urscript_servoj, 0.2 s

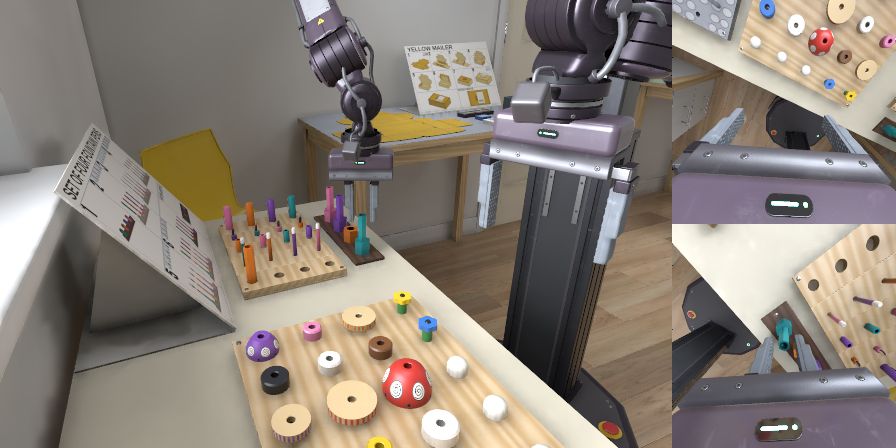R joints 61 50 -115 104 -45 -28 97, 308 -221 805, 0 1 -100, 62 -78 0, 30. L joints -4 -6 -4 106 -26 -104 29, 420 143 928, 0 0 -100, 0 -100 0, 110. Torso joints 875. Camera 856 304 1133, -61 -67 -42, -73 69 -3
servoj([1.0604, 0.8795, -2.0154, 1.8083, -0.7821, -0.4903, 1.7002]) # right
rq_move(186) # right
servoj([-0.0637, -0.1021, -0.0713, 1.8488, -0.4561, -1.8156, 0.5094]) # left
rq_move(0) # left
set_torso([0.875])

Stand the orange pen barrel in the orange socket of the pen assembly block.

servoj([1.1115, 0.9105, -1.9774, 1.8422, -0.8629, -0.4593, 1.7203]) # right
servoj([-0.0629, -0.1020, -0.0713, 1.8478, -0.4560, -1.8156, 0.5093]) # left
